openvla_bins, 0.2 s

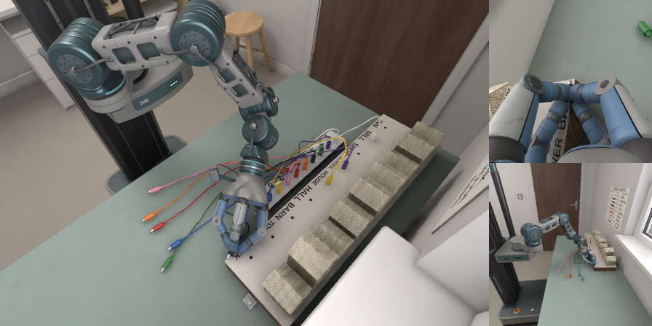R -23 180 630, -23 96 -16, 7 18 98, 6, tips 0 -10 154, 8 0 153, 0 15 156, -17 0 157. Camera 1404, -5 -60 -80

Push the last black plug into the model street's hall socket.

127 127 127 128 128 128 0 128 129 127 126 128 126 128 127 126 129 128 126
